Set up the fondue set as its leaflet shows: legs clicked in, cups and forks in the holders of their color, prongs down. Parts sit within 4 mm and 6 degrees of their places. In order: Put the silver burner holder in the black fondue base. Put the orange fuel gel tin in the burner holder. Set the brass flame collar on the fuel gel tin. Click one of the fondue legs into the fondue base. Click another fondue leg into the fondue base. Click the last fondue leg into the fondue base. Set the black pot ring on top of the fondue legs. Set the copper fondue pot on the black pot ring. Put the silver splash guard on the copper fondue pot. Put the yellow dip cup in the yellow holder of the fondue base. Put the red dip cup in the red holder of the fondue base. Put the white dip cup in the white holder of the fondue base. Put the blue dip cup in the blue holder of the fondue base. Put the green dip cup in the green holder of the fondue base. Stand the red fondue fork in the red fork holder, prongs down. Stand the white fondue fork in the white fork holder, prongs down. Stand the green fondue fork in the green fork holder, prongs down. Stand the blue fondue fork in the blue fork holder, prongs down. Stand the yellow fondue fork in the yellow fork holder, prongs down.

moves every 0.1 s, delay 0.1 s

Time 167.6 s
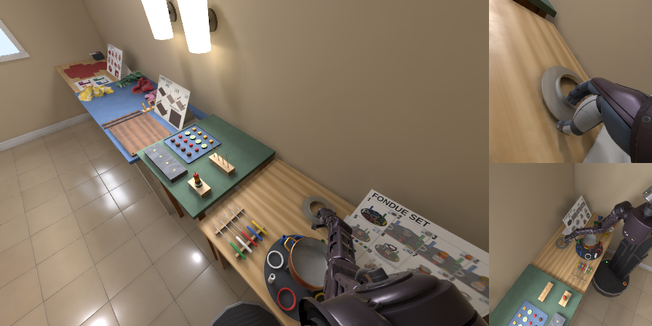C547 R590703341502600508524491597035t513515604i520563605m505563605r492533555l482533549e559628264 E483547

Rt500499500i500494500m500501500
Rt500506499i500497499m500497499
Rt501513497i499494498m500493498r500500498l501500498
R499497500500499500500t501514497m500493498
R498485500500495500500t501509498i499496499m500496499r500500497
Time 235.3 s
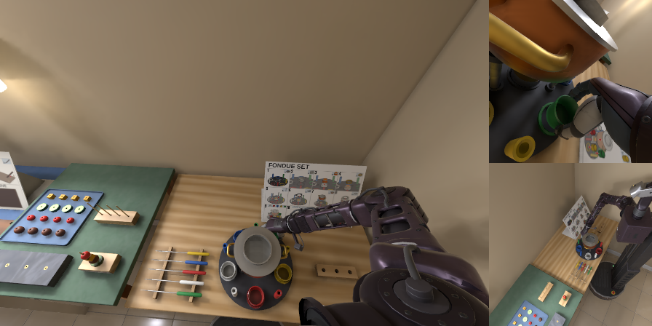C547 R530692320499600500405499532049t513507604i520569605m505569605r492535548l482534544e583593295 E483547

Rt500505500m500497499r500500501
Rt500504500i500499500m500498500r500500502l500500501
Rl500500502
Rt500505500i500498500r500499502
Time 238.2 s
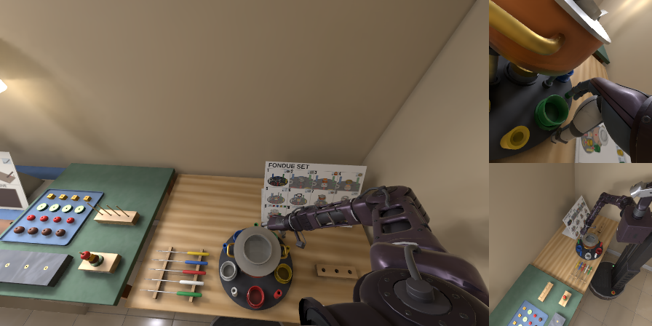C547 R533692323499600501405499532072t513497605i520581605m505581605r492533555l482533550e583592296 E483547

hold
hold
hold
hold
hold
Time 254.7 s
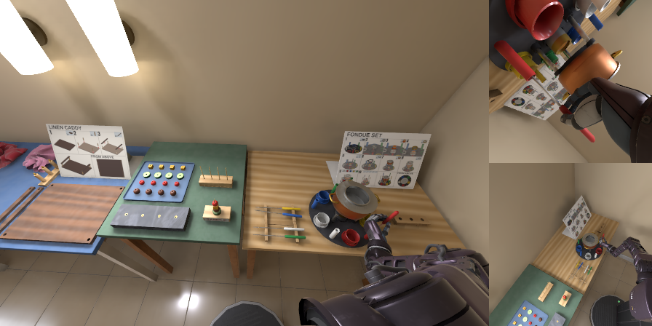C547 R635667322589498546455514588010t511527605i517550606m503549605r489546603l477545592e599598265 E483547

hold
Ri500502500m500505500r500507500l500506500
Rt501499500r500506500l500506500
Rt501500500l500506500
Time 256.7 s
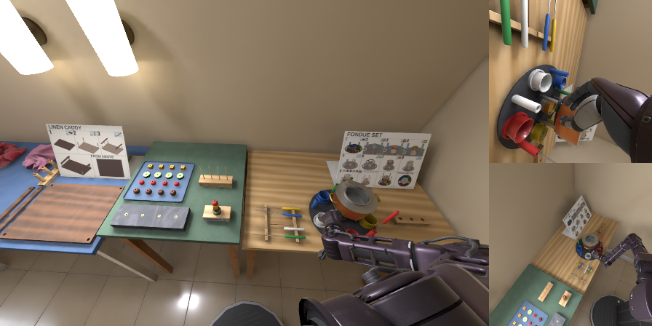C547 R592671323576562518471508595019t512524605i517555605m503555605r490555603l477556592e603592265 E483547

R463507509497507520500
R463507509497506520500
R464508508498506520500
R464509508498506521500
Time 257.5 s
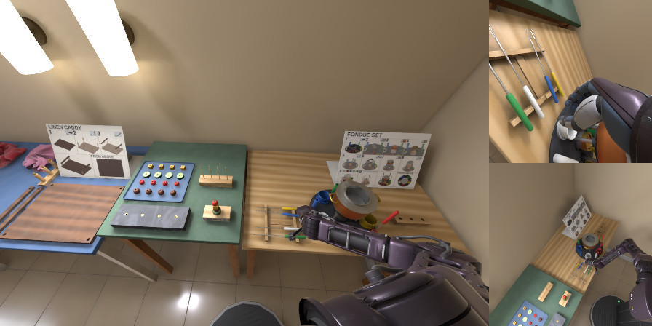C547 R563679329534594502486503599019t512524605i517555605m503555605r490555603l477556592e596601268 E483547

R474521505500505519500
R480523504500505517500
R488521502500504514500
R494516501500503510500
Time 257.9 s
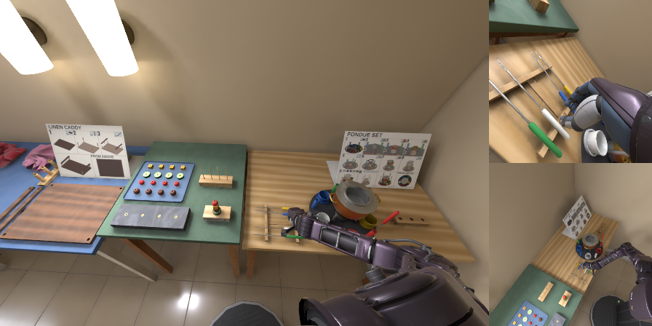C547 R552687332509600500493501600019t512524605i517555605m503555605r490555603l477556592e591607268 E483547

R498510500500501506500
R499505499
hold
hold
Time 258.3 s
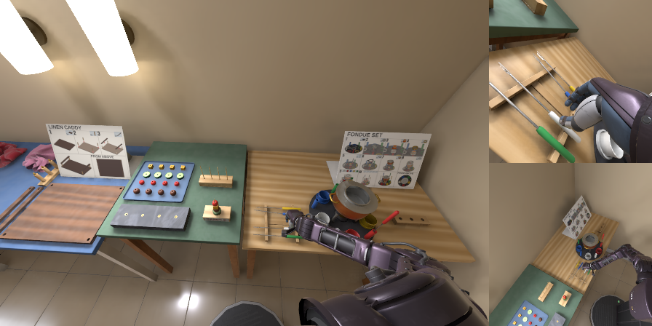C547 R551692332499600500495500600019t512524605i517555605m503555605r490555603l477556592e589609267 E483547

hold
R500513499501501499500
R500526499
R499529498
R499520499
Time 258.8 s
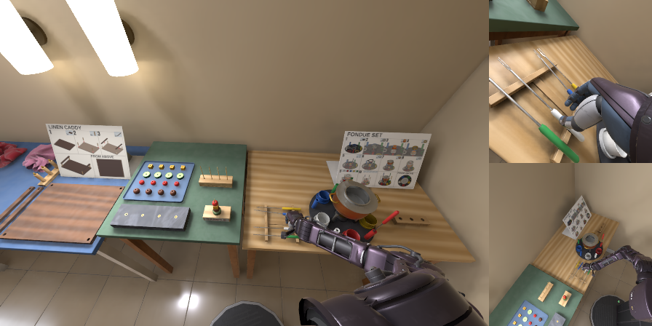C547 R551697332500600500496500600019t512524605i517555605m503555605r490555603l477556592e586612266 E483547

R499511500
hold
R499500500
hold
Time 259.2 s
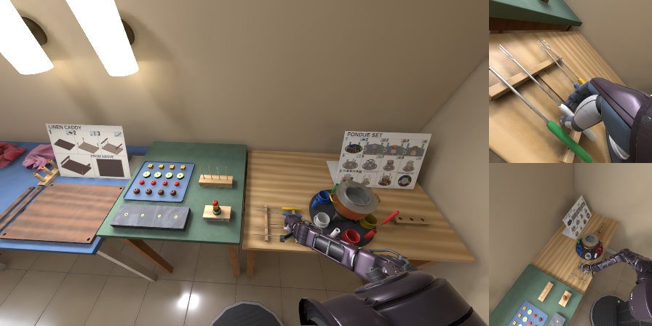C547 R551703332500600500496500600019t512524605i517555605m503555605r490555603l477556592e582616266 E483547

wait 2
Rt501506500i500496500m500495500r500494500l500495500
hold
Ri500495500m500495500r500494500l500494500
Rt500505500i500495500m500494500r500494499l500494500
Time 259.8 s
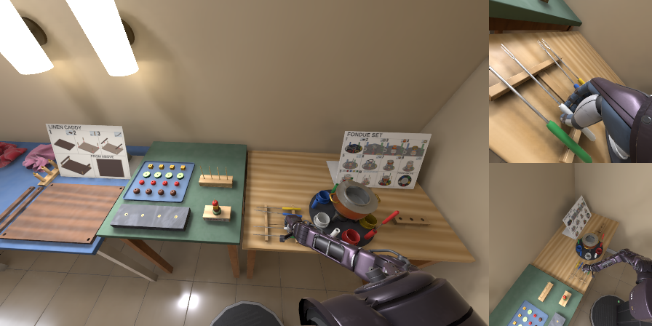C547 R551702332500600501496499600011t513528605i517552605m503551605r490551603l477552592e582616266 E483547

Rt500500499i501500500m500495500r500494500l500494500
Rt500502500i500499500m500498500
Rt500507498i500497499m501499499
Rt501510498i499496499
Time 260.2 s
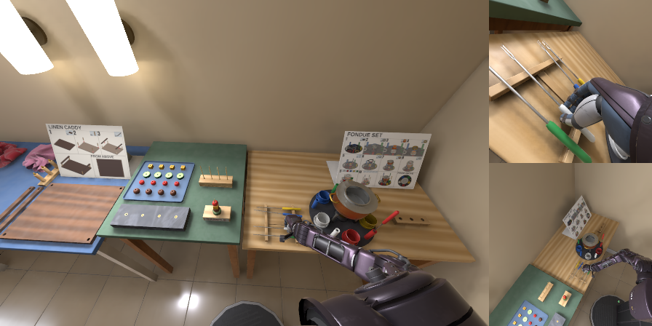C547 R551702332500600501496499600010t513527605i518551606m503548606r490546603l477546592e582616266 E483547

Ri500495499m500499499r500498499l500499500
Rm500498499
Rr500497499
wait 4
R500501499
hold
hold
R499495499
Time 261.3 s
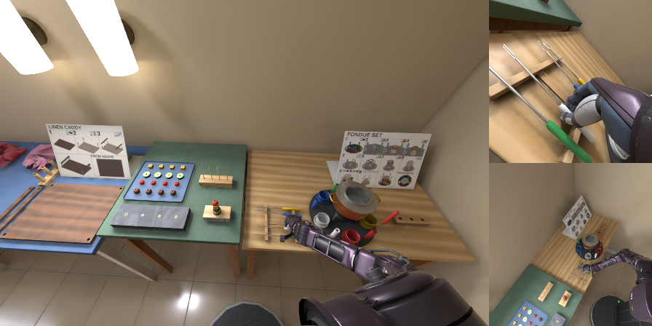C547 R551702332500600501496499600008t513529605i518550606m503549606r489546603l477545592e582616266 E483547

R499488499500500498500
R499480500500498494500
R499475500499497488500t499508497r501497499
R499471500499495483500
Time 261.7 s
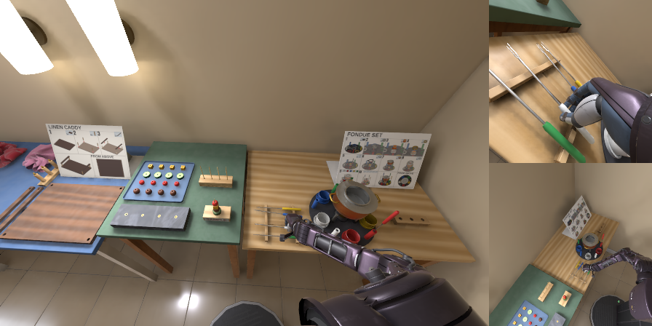C547 R551699332503600501495500600008t513528605i518550606m503548605r489545603l477545592e584614266 E483547

R501468499500495481500e509487510
R503467498500494480500
R506467498501494479500
R509470497501494479500
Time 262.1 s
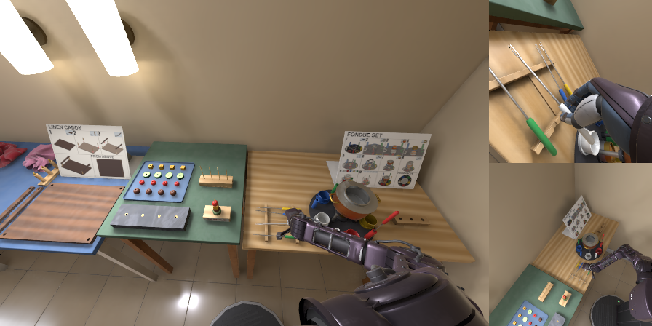C547 R553687331526596501488502599008t513528605i518550606m503548605r490544603l477545592e588609269 E483547

R512471497501494479500
R516473496501494479500
R518476496502494480500
R520478495502493480500
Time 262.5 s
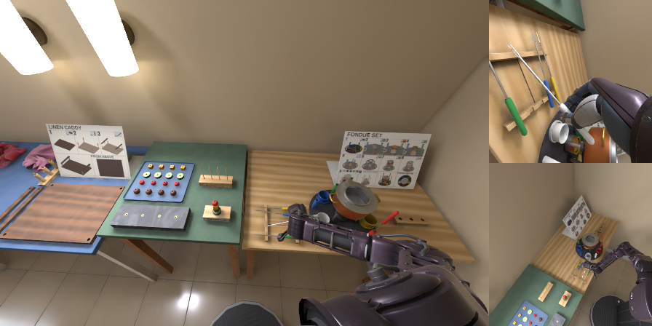C547 R558675330552586506481505598008t513528605i518550606m503548605r490544603l477545592e591606271 E483547

R522480495503493480500
R523481494503493480500e508499486
R523482494504493480500e506507472
R525482493504493479500e505509467
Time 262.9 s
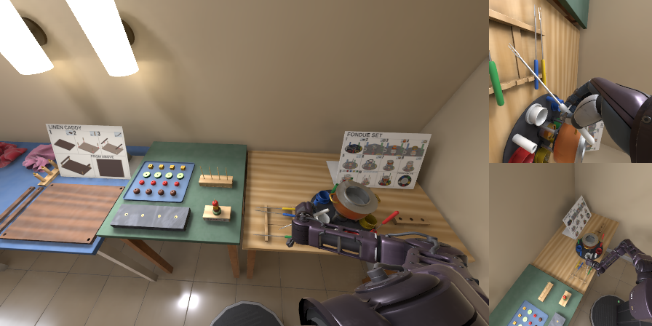C547 R567667329571569514474507596008t513528605i518550606m503548605r490544603l477545592e594603269 E483547

R525482493504493479500e507502473
R525483494505493480500e508497479
R525483494505493480500t498508498m500499500e509494480
R526483494506492480500e509494479
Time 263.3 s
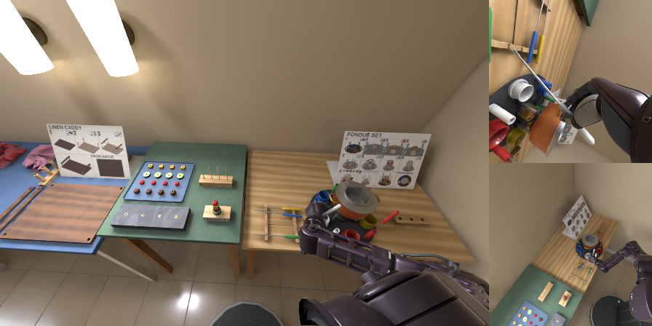C547 R578659327585547525467510594008t513528605i518550606m503548605r490544603l477545592e597604259 E483547

R526484494506492480500e509494478
R526485494506492481500e508494477
R526485494506493481500e507493477
R523487494506493483500e506493479
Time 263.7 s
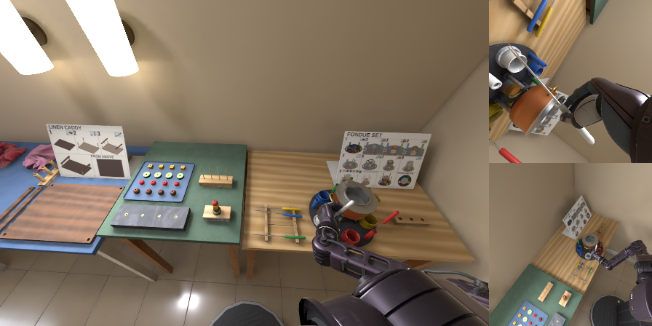C547 R588652325590522537460513591008t513528605i518550606m503548606r490545603l477545592e600601251 E483547

R519490495505494486500e504495483
R515494497504496490500e503497487
R510496498503497493500e501499491
R504498499e500500495
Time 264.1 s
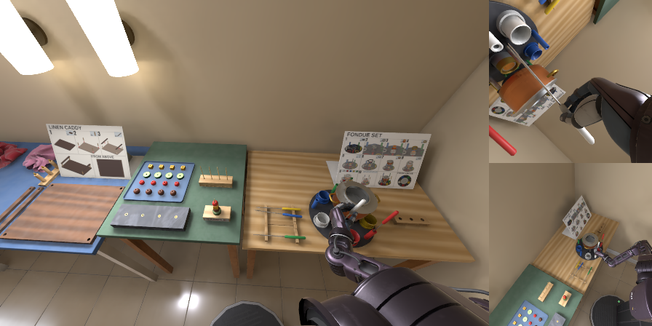C547 R596647323589502545456515588008t513528605i518550606m503548606r490545603l477545592e602599244 E483547

hold
R499500500500500499500
hold
hold
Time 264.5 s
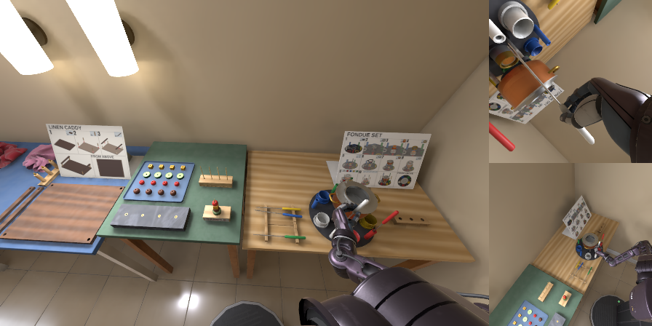C547 R598647323589498546455515588008t513528605i518550606m503548606r490545603l477545592e602599242 E483547

R499501501498500500500
R498502501497500499500e498503497
R498503501496500499500e497505494
R498503500e496506493
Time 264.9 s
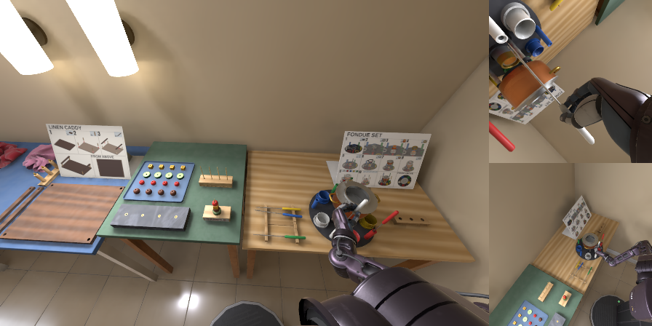C547 R598647323589499546455517587008t513528605i518550606m503548606r490545603l477545592e602600242 E483547

R498506500
R498510500499500500500
R499509500
hold
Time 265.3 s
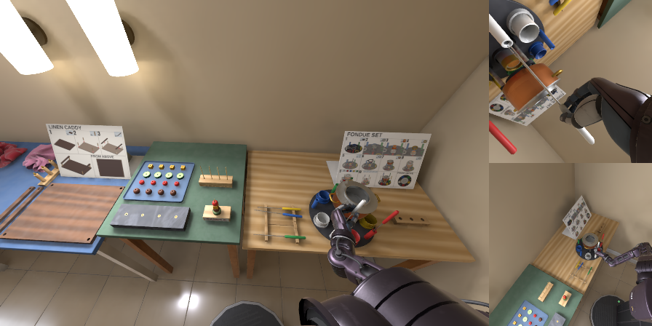C547 R598650323589499546455520587008t513528605i518550606m503548606r490545603l477545592e600602240 E483547

hold
hold
R498512501501500500500
R498524502502500501500
